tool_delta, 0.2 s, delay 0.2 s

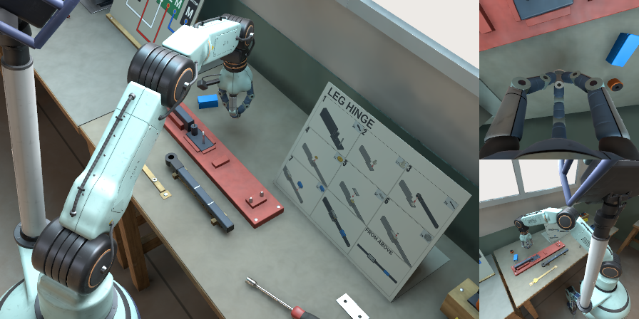R -6 1082 1179, 0 100 -1, 14 0 99, 11, tips 0 -14 146, 12 6 147, -12 6 147. Base. Camera 1996, 0 74 68, 100 -1 0

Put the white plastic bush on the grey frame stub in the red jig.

R501498480500501465489t500503499i495497498m505497498
